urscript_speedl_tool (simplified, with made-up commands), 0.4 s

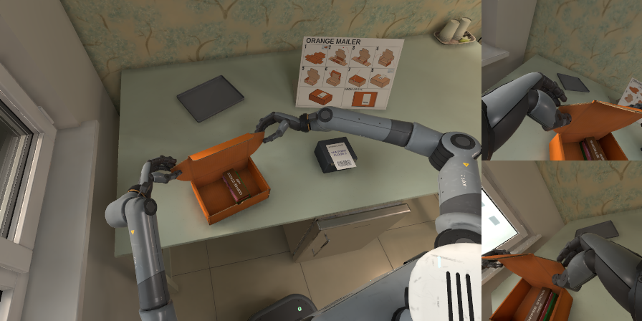R 90 758 605, -75 46 -47, -54 -2 84, 27, tips 17 25 124, 25 68 124, 6 68 124, -15 69 121. L -200 759 468, 75 46 48, 55 0 -84, 26, tips 17 -26 124, 25 -68 124, 6 -68 124, -14 -68 121. Base. Camera 1938, 1 84 55, 100 -2 0

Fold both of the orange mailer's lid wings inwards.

right: speedl(in_tool([0.000, 0.000, 0.000, 0.00, 0.00, 0.00]), a=5)
right: rq_move(184)
right: set_thumb([0.000, 0.000, 0.000])
right: set_index([0.000, 0.000, 0.000])
right: set_middle([0.000, 0.000, 0.000])
right: set_ring([0.000, 0.000, 0.000])
left: speedl(in_tool([0.000, 0.000, 0.000, 0.00, 0.00, 0.00]), a=5)
left: rq_move(187)
left: set_thumb([0.000, 0.000, 0.000])
left: set_index([0.000, 0.000, 0.000])
left: set_middle([0.000, 0.000, 0.000])
left: set_ring([0.000, 0.000, 0.000])
set_base([0.000, 0.000, 0.000])
